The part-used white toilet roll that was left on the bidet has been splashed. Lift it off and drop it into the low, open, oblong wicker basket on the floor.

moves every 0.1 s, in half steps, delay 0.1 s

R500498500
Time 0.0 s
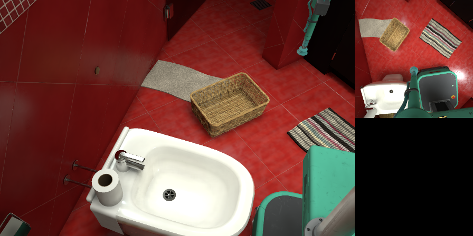C552 R595671447500600500597500476040e613547365

R495500491498498502500
R486502476495496507500
R475506457492492513500
R462512441489488520500
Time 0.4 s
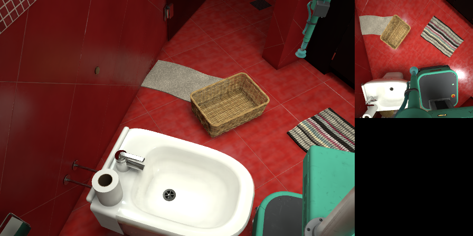C552 R593671443497600498597503478040e613547364

R452516426486488525500
R445518419482488527500
R438520416480488529500
R434520417482488529500
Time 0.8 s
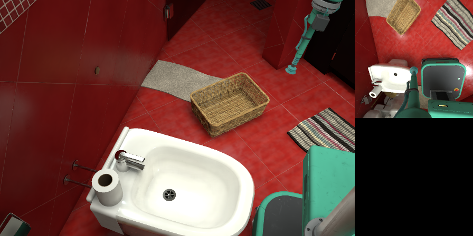C552 R582675427480597486597518486040e614546361

R433520419482490529500
R431522420482492529500
R429524422484496527500
R427524424484498527500
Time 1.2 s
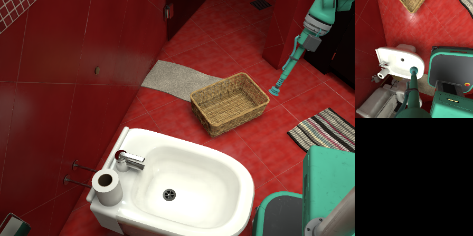C552 R567680410462588472593536489040e613547362

R426524428484498527500
R424526431486498526500
R421524433488502526500
R419526436488504526500
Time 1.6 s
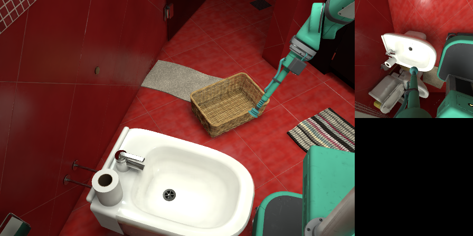C552 R550686394447576462585551486040e609552366

R417528438490504526500
R416530442492506526500
R415530446492508526500
R413530449494508525500
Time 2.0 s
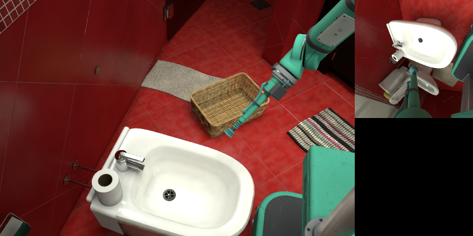C552 R531693381434562459574564479040e602559370

R410532453496510525500
R408534458496512525500
R407536462496512525500
R408536466498514525500
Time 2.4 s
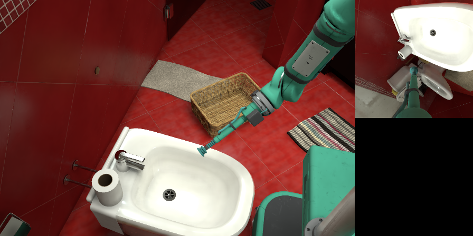C552 R511700371421548461560575472040e591571373

R406538468502516524500
R407542472504516524500
R406546478504516524500
R406548482504518524500
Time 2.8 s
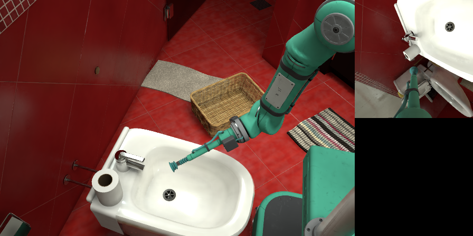C552 R490710365411534469544584467040e576588372

R411550486506520523500
R418552491507520521500
R426554493509518519500
R441554495511516519500
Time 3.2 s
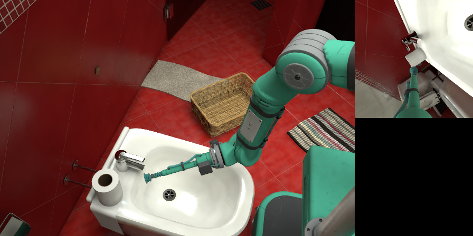C552 R471722362404521482526591466040e562609366

R455550497508514515500
R469540499506512511500
R482526499505508507500
hold
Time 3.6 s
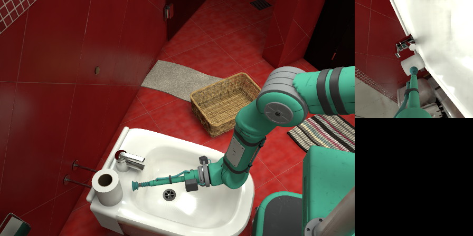C552 R462732362401512491514594470040e554627360

hold
hold
hold
hold
hold
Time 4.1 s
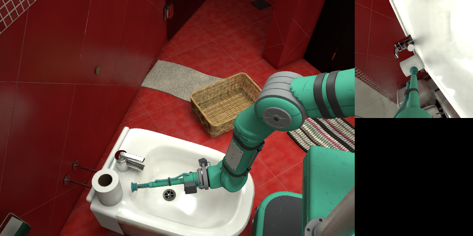C552 R462733362401511492513595471040e554630359

R500496500
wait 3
R488500504500500502460
R474504504
R466504503
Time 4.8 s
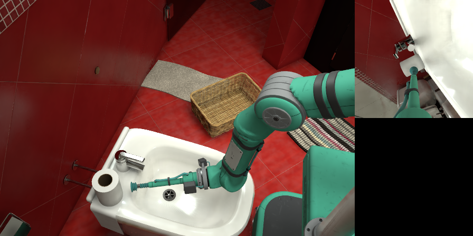C552 R461733362401511492513595471040e553630359

R466502501
R472500500
R482498499
R488496498
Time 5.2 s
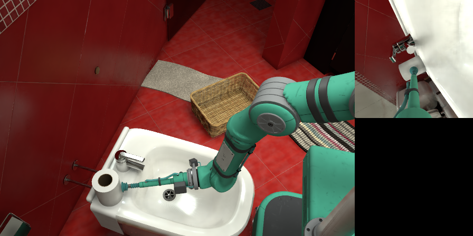C552 R453734362401510492512595471000e551633358

R491498497
R496502499
hold
hold
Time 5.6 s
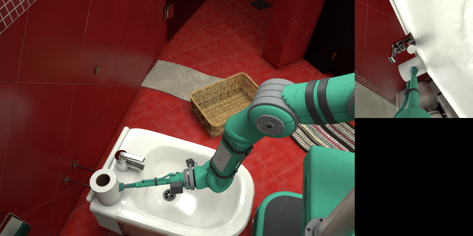C552 R451733362401510492512595471000e550633357

hold
hold
hold
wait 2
R504486499
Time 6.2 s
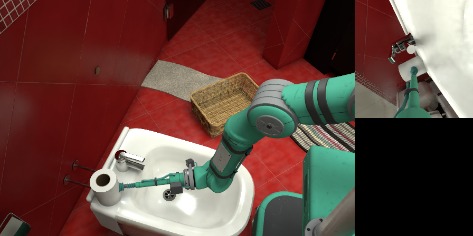C552 R451734362401510492511595471000e550633357

R508470497
R512442496
R516426498500500500500
R518412499
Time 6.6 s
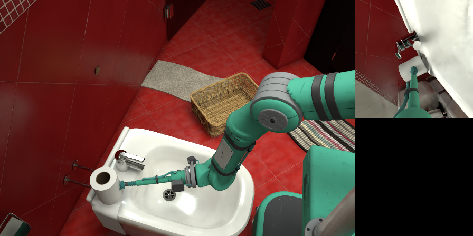C552 R453727361401511493513595471000e551626357

R520408501502498500500
R523404507504498501500
R524402510506496501500
R529402516508496501500
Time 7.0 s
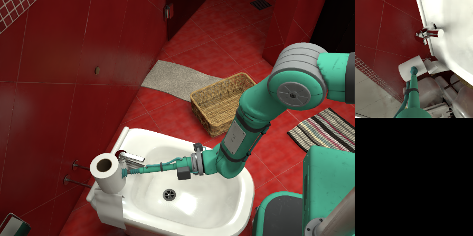C552 R457708362401512493513595472000e556606356

R533402527512496500500
R538406539516494500500
R543414552518494499500
R547430566520494499500
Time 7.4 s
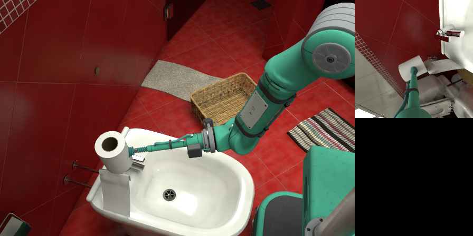C552 R465687368401513491515597482000e568586357

R551446579522496497500
R552466587521496495500
R553482593521496493500
R552498597521498493500
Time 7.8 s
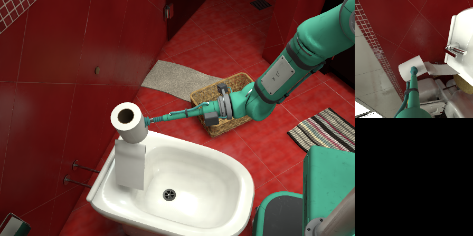C552 R476675384402517490517598497000e581575362

R551510595521500493500
R549520594521500491500
R549528594522500488500
R547532592522500488500
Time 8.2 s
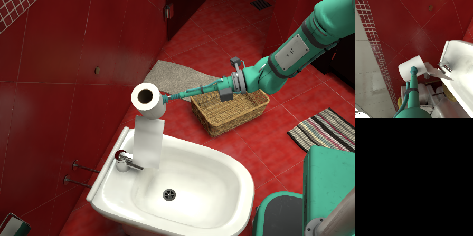C552 R487677405403524492523596513000e589575371

R544536590522502486500
R544540590522502484500
R546544588524502484500
R544546588524502484500
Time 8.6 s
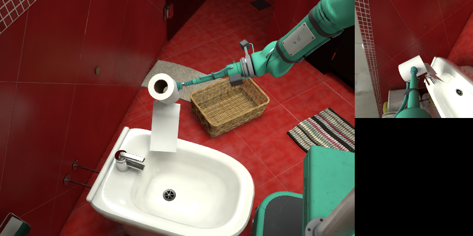C552 R498685425406534496531590529000e594579380

R544548586524504482500
R543552584524504482500
R543554584523504480500
R543554582523502480500
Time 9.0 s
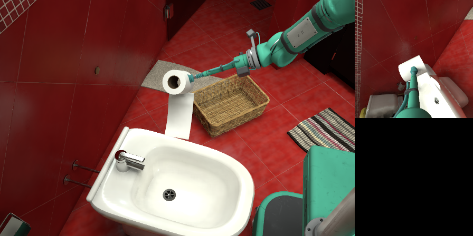C552 R508696444411544504542580544000e597585387

R543556582523502478500
R543558580523504478500
R543558580525504476500
R542562576525502476500
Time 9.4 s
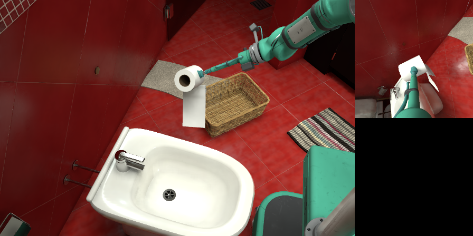C552 R518709462418556513553564556000e599592394

R542564576524502474500
R542566576524504474500
R540566575524504474500e493538519
R542570572526502472500e489540522
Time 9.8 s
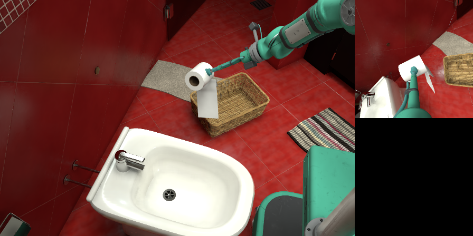C552 R527723479429566525563542565000e599601399

R541570570526502470500
R539572569526502470500
R538574565526500470500
R538576561524500470500
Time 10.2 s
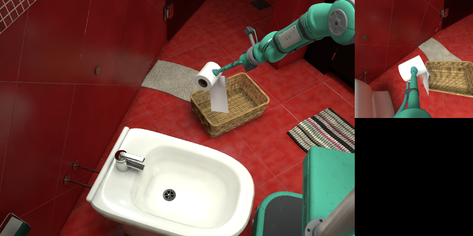C552 R536739495444574538569516571000e598611404

R536576559523500468500
R533578556523500468500
R532582548524500470500
R529580542520500475500
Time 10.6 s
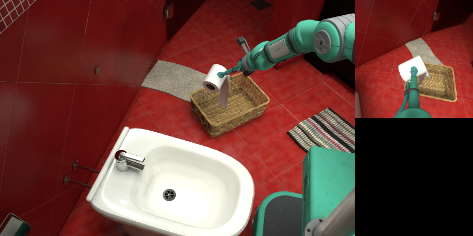C552 R544756508461578549568488572000e595628406

R525574532515500479500
R520570527512500484500
R518568522510500488500
R515566516509500493500
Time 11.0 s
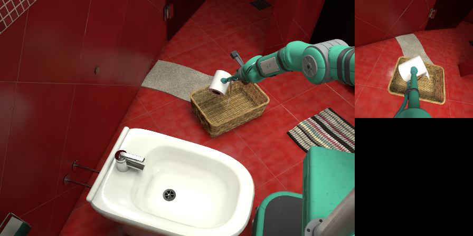C552 R550772515473577558564469570000e593646406

R512564512507500493500
R511564508
R509558503502500498500
R508556501
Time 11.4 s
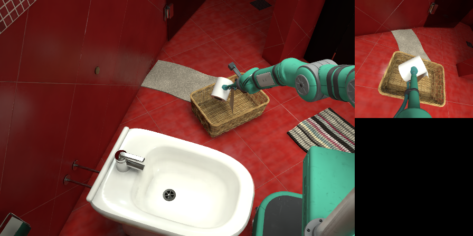C552 R553787518477576561562463569000e594662405

R506554501502500500500
R506552497
R506544497
R504534497
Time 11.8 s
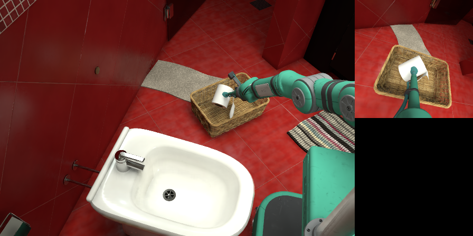C552 R555799518478576561561462569000e595674405

R502524498
R500512500
R500504500
hold
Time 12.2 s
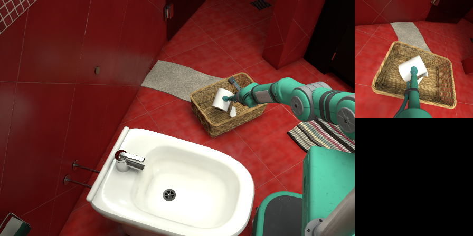C552 R556804517478576561561462569000e595681403

R500500500
hold
hold
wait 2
R500502502
